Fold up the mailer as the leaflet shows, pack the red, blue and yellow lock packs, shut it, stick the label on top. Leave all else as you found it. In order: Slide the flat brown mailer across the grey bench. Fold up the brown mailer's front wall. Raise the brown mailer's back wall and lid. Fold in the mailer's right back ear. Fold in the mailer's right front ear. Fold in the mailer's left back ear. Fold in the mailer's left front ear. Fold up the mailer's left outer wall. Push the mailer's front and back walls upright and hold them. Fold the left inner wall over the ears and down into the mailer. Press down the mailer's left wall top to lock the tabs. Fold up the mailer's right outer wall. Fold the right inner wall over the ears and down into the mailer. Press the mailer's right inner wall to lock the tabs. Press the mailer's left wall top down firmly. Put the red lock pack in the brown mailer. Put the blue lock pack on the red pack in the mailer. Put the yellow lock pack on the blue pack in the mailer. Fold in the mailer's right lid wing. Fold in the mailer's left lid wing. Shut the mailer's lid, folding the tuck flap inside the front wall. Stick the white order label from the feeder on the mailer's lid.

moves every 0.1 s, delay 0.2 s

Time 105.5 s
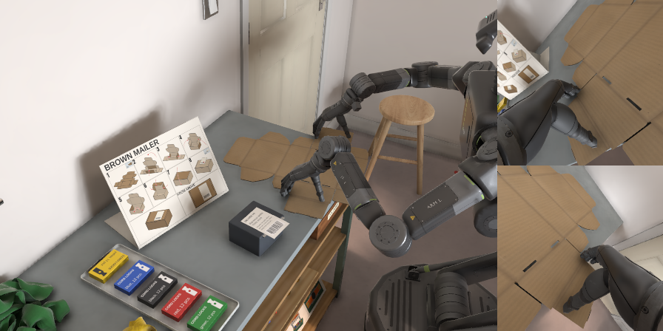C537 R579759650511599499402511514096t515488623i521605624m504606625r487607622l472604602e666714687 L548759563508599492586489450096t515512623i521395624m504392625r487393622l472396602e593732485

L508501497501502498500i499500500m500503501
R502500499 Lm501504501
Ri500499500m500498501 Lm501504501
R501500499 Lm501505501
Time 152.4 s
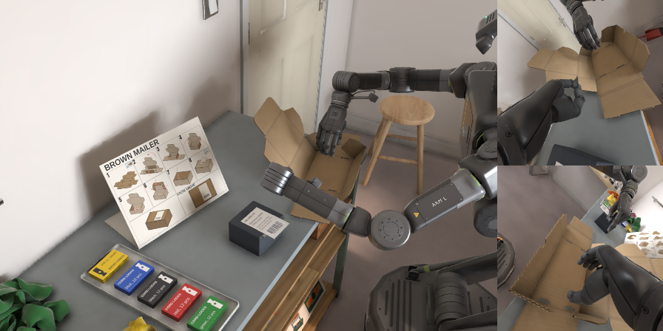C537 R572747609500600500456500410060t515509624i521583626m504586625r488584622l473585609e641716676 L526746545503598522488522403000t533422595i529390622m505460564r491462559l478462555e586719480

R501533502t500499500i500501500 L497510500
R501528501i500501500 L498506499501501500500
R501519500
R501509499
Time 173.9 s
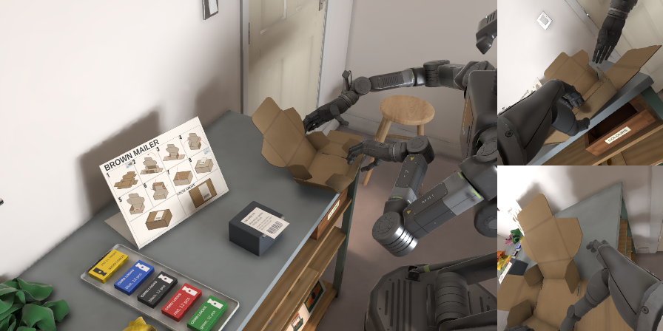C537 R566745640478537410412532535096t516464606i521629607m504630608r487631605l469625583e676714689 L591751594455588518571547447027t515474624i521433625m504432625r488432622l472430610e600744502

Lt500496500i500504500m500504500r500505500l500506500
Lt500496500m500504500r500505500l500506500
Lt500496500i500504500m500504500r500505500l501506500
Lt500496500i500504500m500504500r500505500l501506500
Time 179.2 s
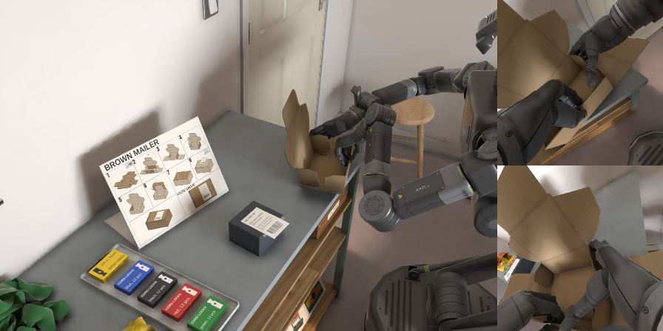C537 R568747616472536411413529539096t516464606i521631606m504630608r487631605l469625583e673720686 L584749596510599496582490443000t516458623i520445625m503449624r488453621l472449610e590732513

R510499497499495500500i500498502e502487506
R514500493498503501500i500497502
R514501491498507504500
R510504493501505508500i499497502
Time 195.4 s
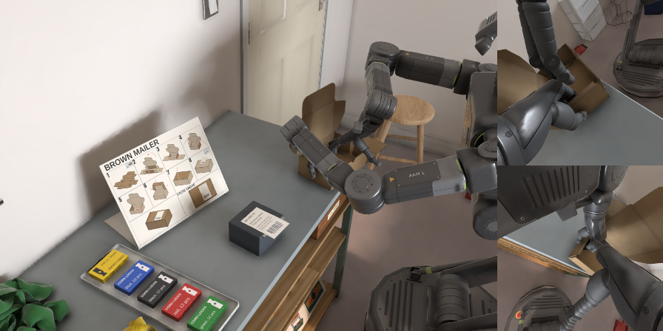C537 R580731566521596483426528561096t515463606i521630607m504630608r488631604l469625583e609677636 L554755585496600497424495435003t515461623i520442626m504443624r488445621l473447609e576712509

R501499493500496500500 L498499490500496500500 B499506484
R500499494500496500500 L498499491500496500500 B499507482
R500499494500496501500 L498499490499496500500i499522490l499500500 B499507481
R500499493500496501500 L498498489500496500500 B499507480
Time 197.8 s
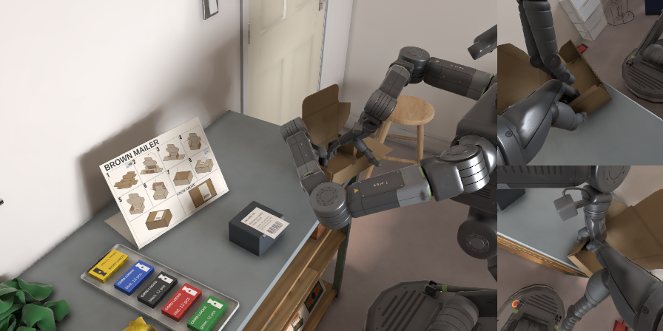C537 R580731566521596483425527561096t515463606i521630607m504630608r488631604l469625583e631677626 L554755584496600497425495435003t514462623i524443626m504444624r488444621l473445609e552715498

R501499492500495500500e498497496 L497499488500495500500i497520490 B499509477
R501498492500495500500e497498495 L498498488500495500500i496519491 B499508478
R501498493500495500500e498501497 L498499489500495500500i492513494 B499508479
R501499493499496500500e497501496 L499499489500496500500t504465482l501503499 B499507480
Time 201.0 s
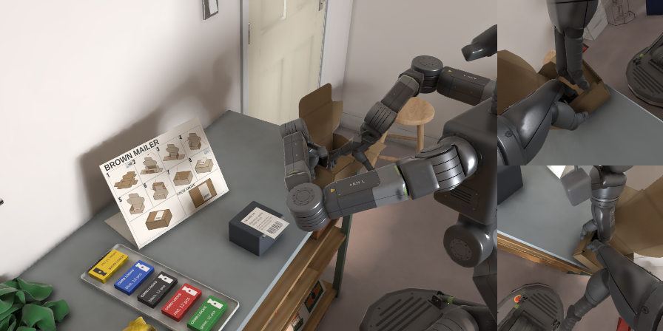C537 R581740563520596482428527563096t515463606i521630607m504630608r488631604l469625583e639681618 L554755584497600497425495434004t516463624i521443625m504444623r488446621l473447609e539713495

R502506501 Lt499488496
R502507501e500511500 Lt499489496i500508497
R503509502i500499501e500516500
R503510502e501518501 Lm500502499
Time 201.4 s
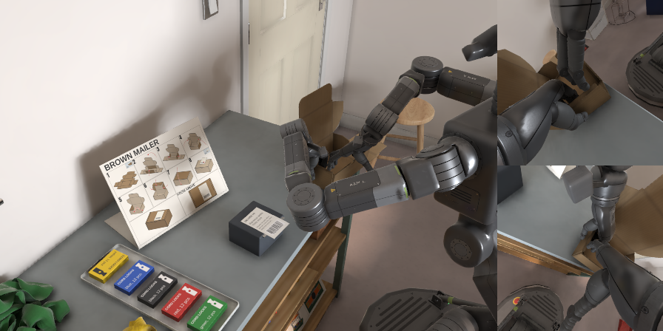C537 R581741563518597483427525564096t515463606i521630606m504630608r488631604l469625583e639682619 L554755584496600497425495434005t516463624i521443626m504444623r488446621l473447609e539713496

Ri500498501e500514500
Ri500498502
Ri500497502
Ri500497503
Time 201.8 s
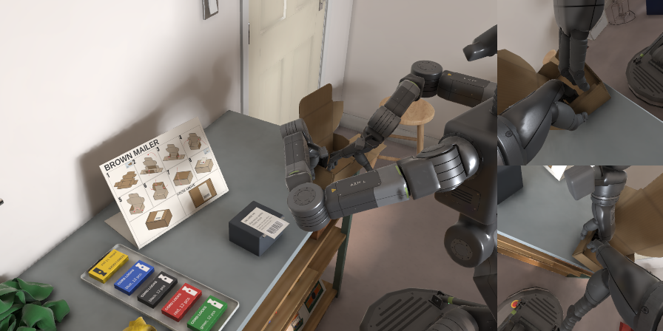C537 R581742563516597485426522564096t515463606i521631605m504630608r488631604l469625583e639686619 L554755583497600497425495434005t515464624i521443625m504444623r488446621l473447609e539714496

hold
Lt500490497i500507498
Ri500497503 Lt500496499i500503499m500501500r500501500
R502509503 Lt500501500i499500500m500499500r500499500
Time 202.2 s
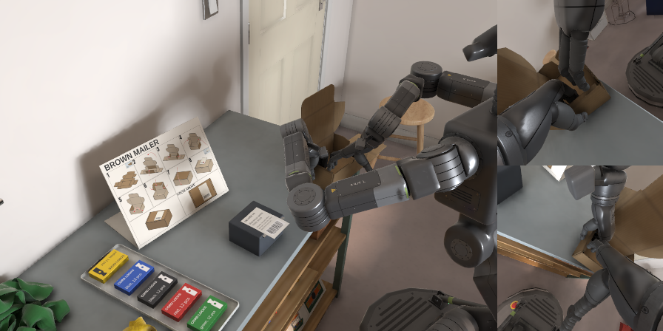C537 R581742563516598485426522564096t515463606i521631606m504630608r488631604l469625583e639686619 L554755583497600497425495434005t515464624i521443626m504444623r488446621l473447609e539714496

Ri500497503 Li500499500l500499500
R502510503 Lt500501500i500498500m500498500r500498500l500498500
R502511503i500496504 Lt500502500i500498500m500497500r500497500l500497500
R502511503 Lt500504500i500496500m500496500r500496500l500495500
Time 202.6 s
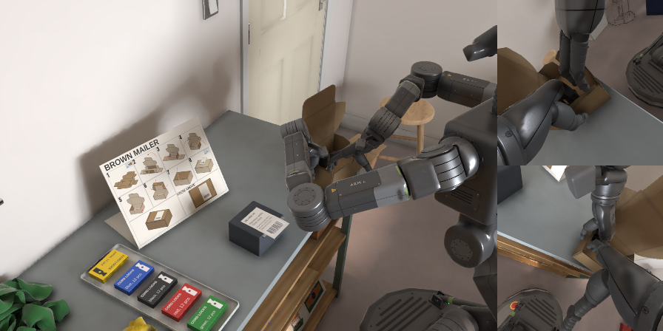C537 R581742563515598485426522564096t515463606i521631606m504630608r488631604l469625583e639686619 L555755583496600497425495434009t515466624i521441626m504442623r487445621l473446609e539713496

Li500496500m500498500r500495500l500495500
Ri500495504 Lm500498501r500494500l500492500
R501507503i500494504 Lm500498501l500493500
R501504503 Lt500501500m500498501
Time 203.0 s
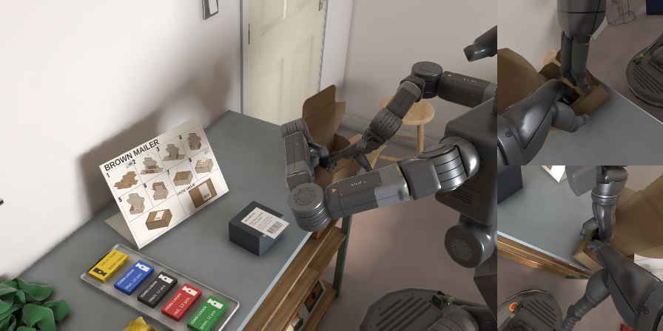C537 R581742563515598485426521564096t515463606i521631606m504630608r488631604l469625583e639686619 L555755583496600497425495434016t515469624i521437626m504439623r487440621l472440609e539713495

R500500502 Lm500498501
R501497501i500494504 Ll500499500
R501495500i500495504
R501492499
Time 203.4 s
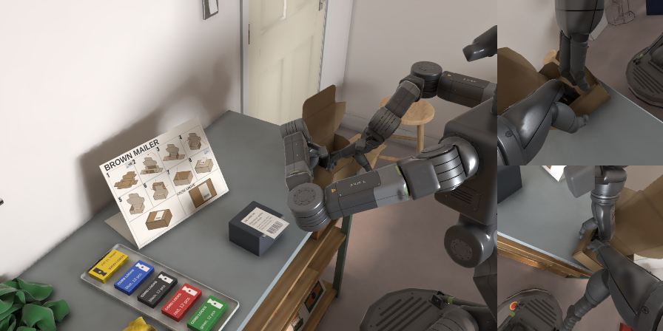C537 R581741564516597485427523564096t515463606i521629607m504630608r488631604l469625583e639686619 L554755583497600497425495434018t515470624i521436626m504437625r487436621l472434609e539713496

R502483498
R502472498i499500500e499481498
R502474500499500499500i500504497e500478499
R501485500
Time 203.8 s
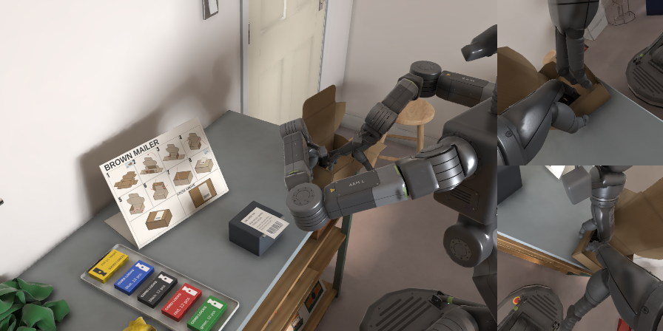C537 R581737564520596483428526564096t515463606i521625611m504630608r488631604l469625583e639683619 L554755584497600497425495434018t515470624i521436626m504436625r487436621l472434609e539713496

hold
Ri500501499
R501499500
hold
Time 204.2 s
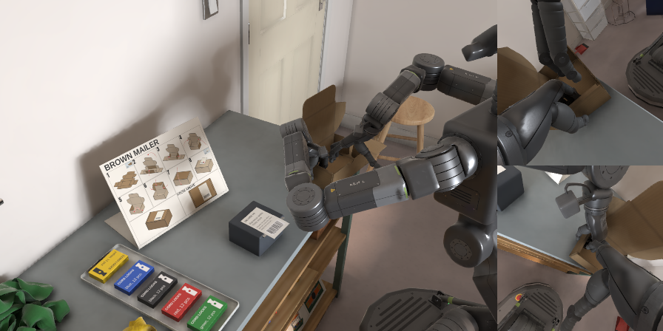C537 R581732563521596482428528563096t515463606i521629608m504630608r488631604l469625583e639679619 L554755584497600497425495434018t515470624i521436626m504436625r487436621l472434609e539713496

hold
R502499500 L502499500
hold
hold
L502499500
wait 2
R509501511501493503500 Lt500504500i500496499m500496500r500496501l500496500
R516503522502486506500 Lt500509500i500491499m500491500r500490501l500491500
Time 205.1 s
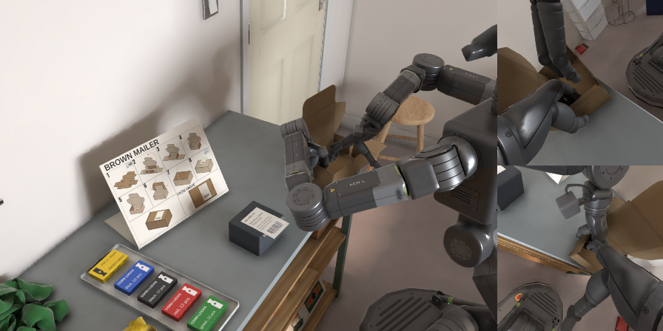C537 R581732564521596482427527563096t515463606i521629607m504630608r488631604l469625583e639679619 L555755584497600497425495434019t515470624i521436626m504436625r487436621l472434609e539713496

R522504529503481508500 Lt500511500i500489500m500489500r500489500l500489500
R522504529503480509500 L502495501
R521504529502480509500 L501477500
R521504528502481508500e544504531 L501458500
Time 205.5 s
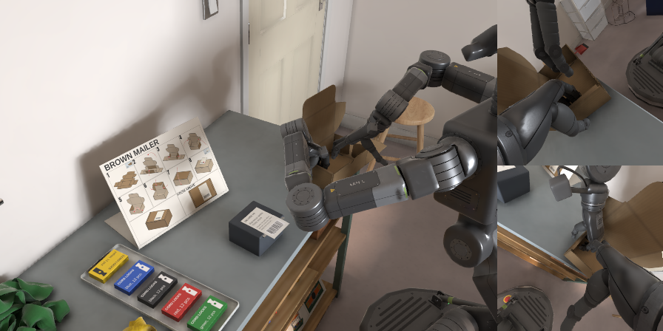C537 R587734573515598489413518547096t515463606i521629607m504630608r488631604l469625583e651681630 L555755584497600497425495434039t515480624i521426625m504426625r487425621l472423609e539713496

R521504529503481508500 L503450502500496500500
R521504528503481508500 L508458504500492500500
R521504529502481508500 L512474507501486499500
R522504530502481508500 L515488510502483499500
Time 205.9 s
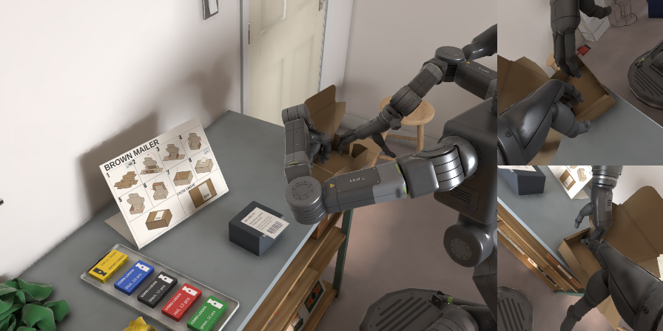C537 R594736585506600495403506523096t515463606i521629607m504630608r488631604l469625583e668683641 L555739585497600497428496430042t515481624i521425626m504425625r487424621l472422609e537708497

R523505531502481509500 L515498511502481499500
R525508532502482511500 L516500511501480499500
R531514536502487514500e575516507 L516500511501480499500
R537519538501492516500e584519500 L516501511502481499500
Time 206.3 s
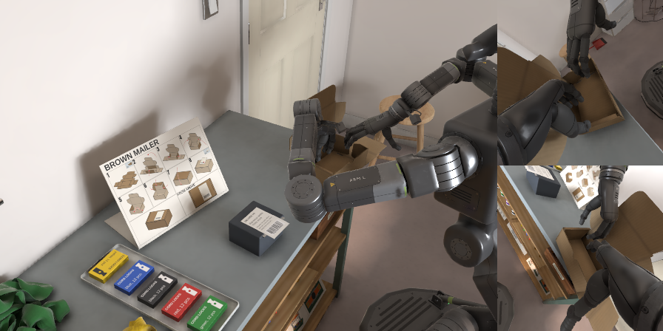C537 R602738597494600498400494497096t515463606i521629607m504631608r488631604l469625583e692687648 L561736589499600498447498415042t515482624i521425626m504425625r487424621l472422609e537708497

R542525539500498518500e590523490 L515510509502482500500
R543527538499502520500 L512522507501485500500
R542529536498504520500 L508532503500490500500
R540529532499505519500 L503536501500494500500
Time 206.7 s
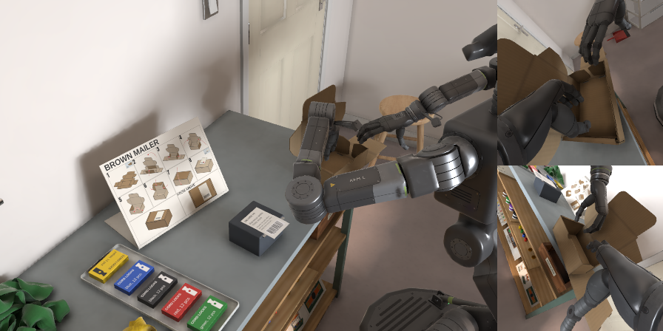C537 R618748613467595498406467493096t515463606i521629607m504631608r488631604l469625583e725695645 L567742593500600500471500404042t515482624i521425626m504425625r487424621l472422609e538711497

R533527521499508514500 L501535499
R524524509500511509500e535527472 L500531499
R517522501500513505500e523528476 L500528499
R513521494500516503500e516530477 L500523499501499500500e502506497
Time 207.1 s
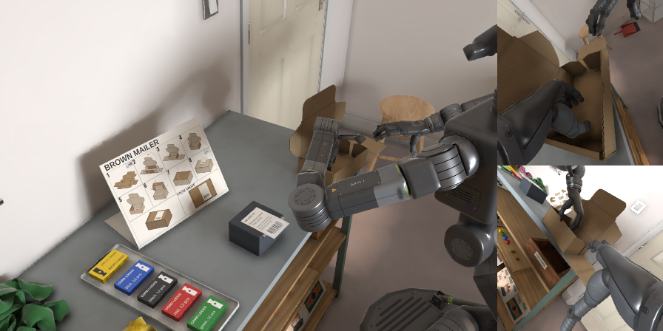C537 R629757621452588501412452501096t515463606i521629607m504630608r488631604l469625583e747705633 L567754593500600500474500403042t515482624i521425626m504425625r487424621l472422609e540716496

R511523488500519501500 L500519499
R509522483500521500500 L499510500
R507523482500522499500
R503524480500522498500
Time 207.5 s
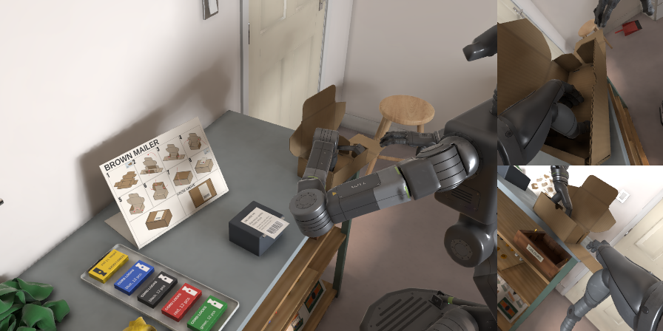C537 R634767617452587514417450525096t515463606i521629607m504631608r488631604l469625583e751717624 L567760593500600501475501403042t515482624i521426625m504425625r487424621l472422609e541718495

R499524479500520497500
R498515484500513497500 Lt500499500
hold
R499501499 Li499499500
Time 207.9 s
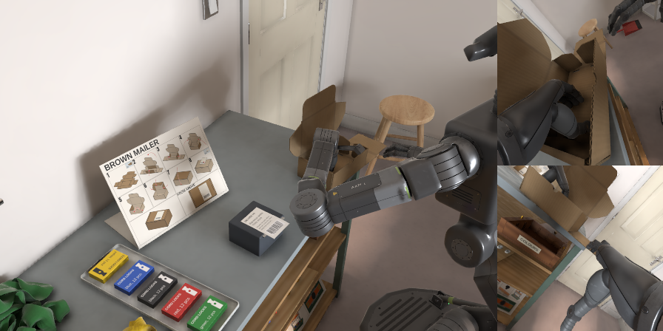C537 R635774610459588524423453543096t515463606i521629607m504631608r488631604l469625583e748733615 L567760593500600501475501403042t515482624i521425625m504425625r487424621l472422609e541718495

Lt500498501
L500507499499500500500
Li500498500
hold
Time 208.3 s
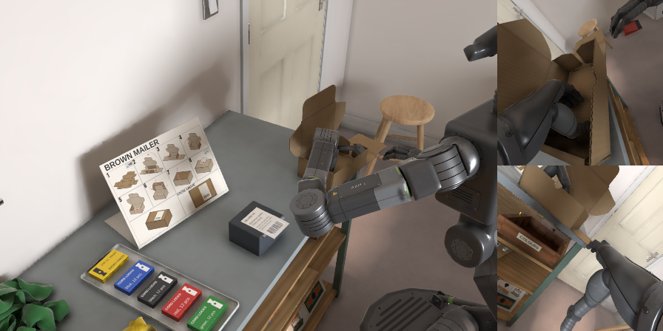C537 R635774610459588524423453543096t515463606i521629607m504631608r488631604l469625583e747734615 L567760593500600500475500403042t515482625i520425625m504425625r487424621l472422609e541718495

L499508499
hold
R498500501
R497500501
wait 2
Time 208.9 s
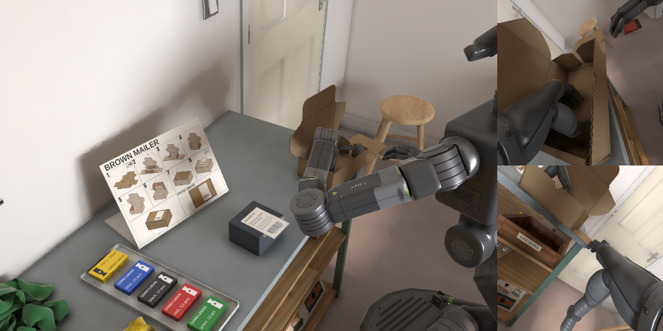C537 R634774610459588524423453543096t515463606i521629607m504631608r488631604l469625583e747734615 L567760593499600500475500403042t515482625i521425625m504425625r487424621l472422609e541718495

Li500500501
hold
R496506504
R489521509500499501500 Lt500498499
R481527513500498502500
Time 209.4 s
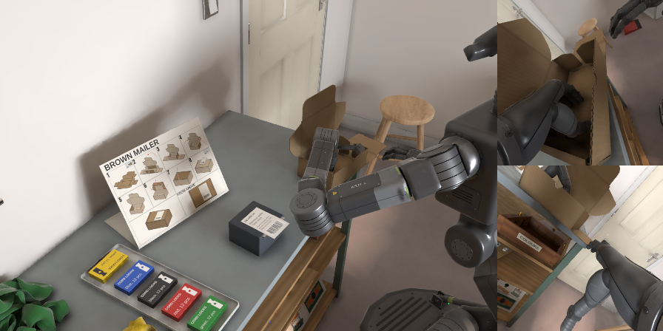C537 R633776611459588524423453543096t515463606i521629607m504631608r488631604l469625583e747735615 L567760593500600500475500403042t515482625i521425626m504425625r487424621l472422609e541718495

R477521515e482511502
R478508514e481507507
R482499511 Li501498500
R489492507500499500500 Lt500497500
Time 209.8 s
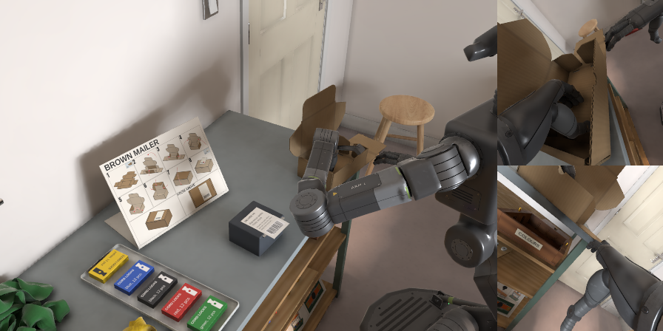C537 R626783616457587523423452542096t515463606i521629607m504630608r488631604l469625583e741739615 L567760593500600501475501403042t515483624i521426626m504425625r487424621l472422609e541718495

R497484507500497498500
R501480508499494497500
R502478511498491495500 Li500499500
R501478511497488494500
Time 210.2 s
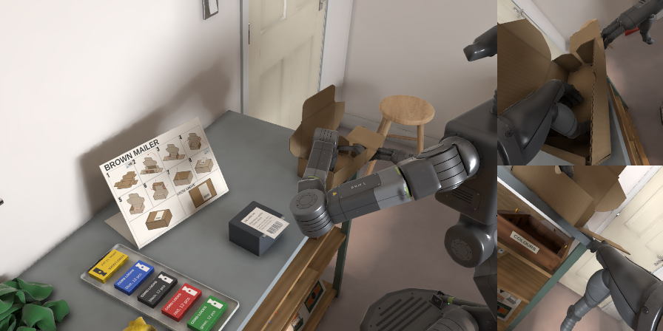C537 R624778618458588521421453539096t515463606i521629607m504629609r488631604l469625583e739736620 L567760593500600501475501403042t516481624i521424625m504425625r487424621l472422609e541718495

R499477511497487493500
R497477509497487493500m500502499 Li501500500
R494476507497487493500 Lt499499501i501501500
R492476505498487494500
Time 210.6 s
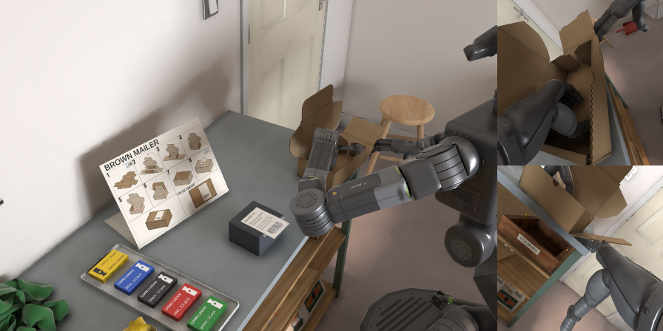C537 R624769622464593511411462525096t515463606i521629607m504630608r488631604l469625583e739723630 L567760593500600501476501403041t516480624i521424625m504425625r487424621l472422609e541718495

R489477503498487494500m499502499 Lt499500501
R487478501499487493500i500501499
R486479498499487493500m499500500
R485481495499489494500i501502498m500499500e477477517 Lt500501500
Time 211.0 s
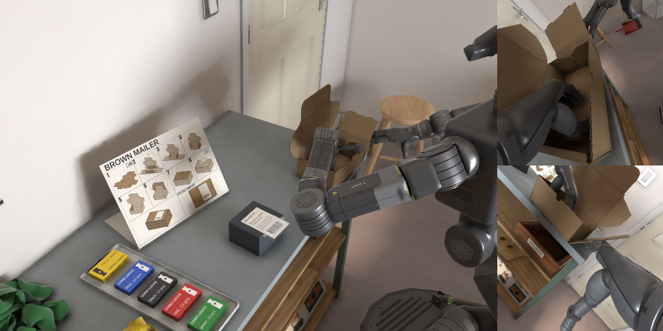C537 R621762623470595504406469512096t515463606i520628608m504632608r488631604l469625583e734712638 L567760593499600500475500403040t515480624i521424625m504425625r487424621l472422609e541718495

R484485490499492496500 Li500501500
R490492492500497498500i501503498 Lt500502500
R501501501500501500500 Li500501501
R511510509500506503500 Lt500502501
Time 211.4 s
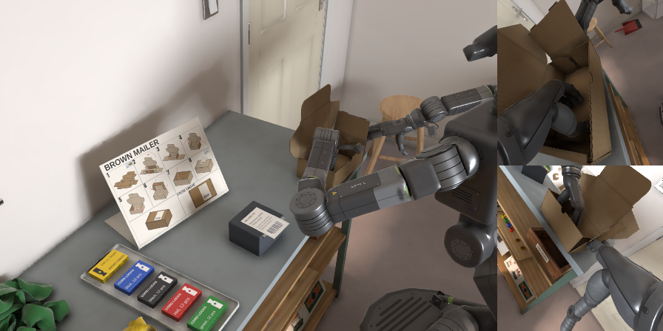C537 R616757620475597501403475502096t515463606i520629607m504631608r488631604l469625583e726706643 L567760594500600500475500403041t515480624i521425625m504425625r487424621l472422609e541718495

R515518511500510506500i501502499
R515519510501511506500 Li499500500
R514514512501508504500 L500508497t500502500
R515505518501502500500
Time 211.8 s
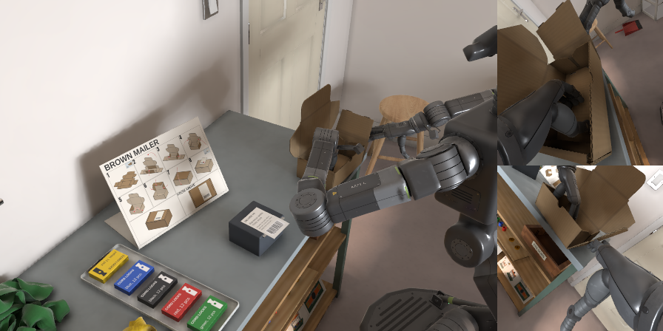C537 R621763625469595504406469513096t515463606i521631606m504631608r488631604l469625583e733711639 L567760594500600501475501403040t514480625i521425626m504425625r487424621l472422609e541718495

R518496527500495495500i500499501 Lt501503500
R519488533500491493500
R519484535499489492500e506452508
R518485533499490492500i500499500e505461505 Lt502503501
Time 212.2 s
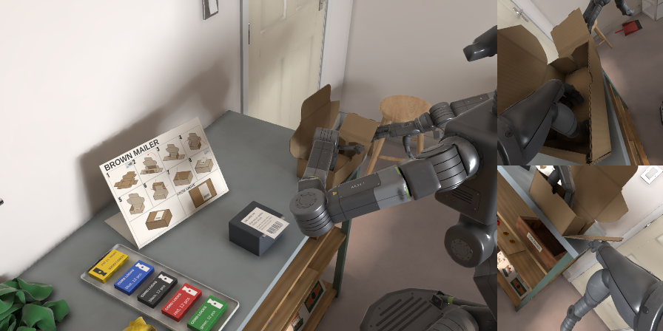C537 R627762633473596503404473508096t515463606i521631607m504631608r488631604l469625583e739703639 L567760594500600501475501403041t514481624i521425625m504425625r487424621l472422609e541718495

R517485531499491493500e505476501
R512490521499493495500 Lt502504501
hold
R500498501 Li501499500
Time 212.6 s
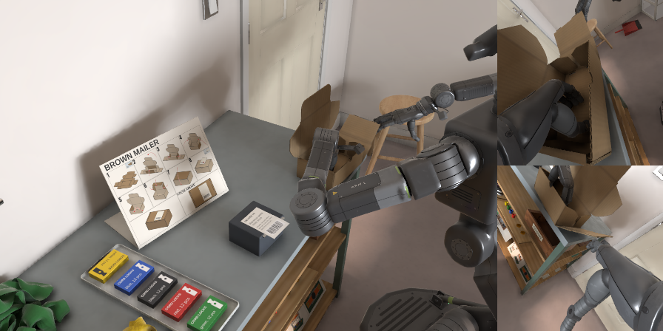C537 R634756646482598499402482496096t515463606i521630607m504631608r488631604l469625583e741692640 L567760594500600501475501403041t514481624i521425625m504425625r487424621l472422609e541718495

hold
Lt502504501
hold
Li500499500
Lt502505500
R500499498
Lt502506500i499499500
hold
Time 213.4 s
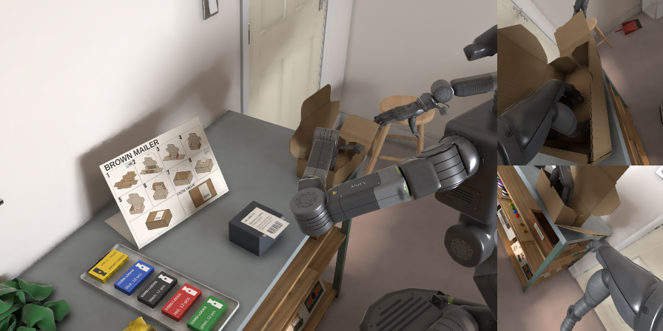C537 R634756645482598499402482496096t515463606i521630607m504631608r488631604l469625583e740692640 L567760594499600500475500403041t515481624i521425625m504425625r487424621l472422609e541718495

Lt502505501
hold
Ri500500501 Li500499501
Rt500503504i500496505m500498503r500500501 Lt503506501
Rt501510510i500493509m500491508r500495505l501498503
Rt501517513i500481514m500487511r500489510l500495506
